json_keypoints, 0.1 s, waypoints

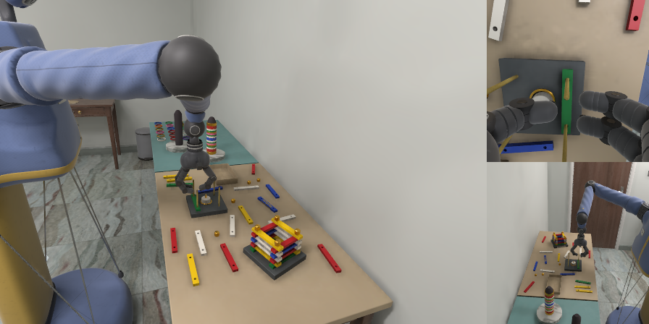R 582 -229 98, 1 1 -100, -100 10 -1, 22, tips 0 -23 158, 15 21 159, -15 21 160. Base. Camera 355 -1170 644, 38 84 -40, 92 -39 5
{"arm": {"points": [581.2, -230.6, 218.1, 603.1, -231.5, 98.3, 561.4, -227.4, 98.0], "thumb": [0.0, -23.1, 157.9], "index": [15.2, 21.3, 159.5], "middle": [-15.2, 21.3, 159.7]}, "base": [0.0, 0.0, 0.000]}

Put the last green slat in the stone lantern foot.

{"arm": {"points": [577.6, -205.6, 248.0, 598.2, -210.5, 128.0, 557.4, -199.4, 128.0], "thumb": [0.0, -23.9, 157.9], "index": [15.2, 22.2, 160.5], "middle": [-15.2, 21.5, 159.6]}, "base": [0.1, -0.3, 0.000]}
